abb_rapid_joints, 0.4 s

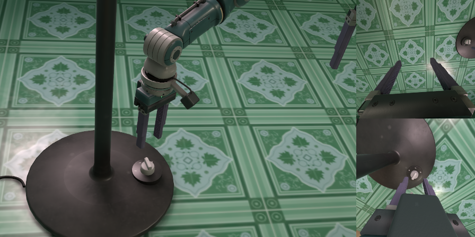R joints 6 6 47 72 0 -78 95, 212 -406 128, 3 -3 -100, -61 79 -4, 40. L joints 67 6 -85 106 69 -98 97, 240 -23 355, 0 0 -100, 0 -100 0, 80. Torso joints 32. Camera 929 -540 847, -72 19 -67, 14 98 13
T_ROB_R: MoveAbsJ [5.7,5.8,47.5,72.2,-0.1,-77.9,94.8], vmax, fine, tool0;
T_ROB_R: g_MoveTo 40.0;
T_ROB_L: MoveAbsJ [67.5,6.0,-85.2,105.6,68.8,-98.0,97.1], vmax, fine, tool0;
T_ROB_L: g_MoveTo 80.0;
Set_torso [31.8];

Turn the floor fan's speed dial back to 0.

T_ROB_R: MoveAbsJ [12.1,5.3,52.2,60.6,-6.8,-69.8,112.8], vmax, fine, tool0;
T_ROB_L: MoveAbsJ [67.4,6.1,-85.2,105.6,68.9,-97.9,97.1], vmax, fine, tool0;
